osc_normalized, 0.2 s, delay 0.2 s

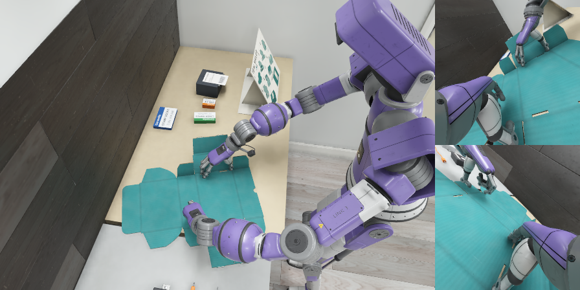R 505 -65 16, 3 1 -100, 89 46 3, 96, tips 15 -8 123, 21 106 124, 4 105 125, -13 107 121. L 548 170 22, 11 -15 -98, -57 80 -18, 30, tips 16 -16 107, 16 -78 107, 6 -44 74, -10 -40 66. Base. Camera 389 756 1147, 9 -65 -76, -99 -16 1

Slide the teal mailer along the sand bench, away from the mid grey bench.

[-0.133, -0.058, 0.001, 0.008, -0.001, -0.121, -1.00, 0.000, 0.000, 0.000, 0.000, 0.000, 0.000, 0.000, 0.000, 0.000, 0.001, -0.006, -0.001, 0.000, 0.000, 0.000, 0.000, 0.000, 0.000, 0.37, 0.000, 0.000, 0.000, 0.000, 0.000, 0.000, 0.000, 0.000, 0.000, 0.000, 0.000, 0.000, 0.000, 0.000, 0.000]
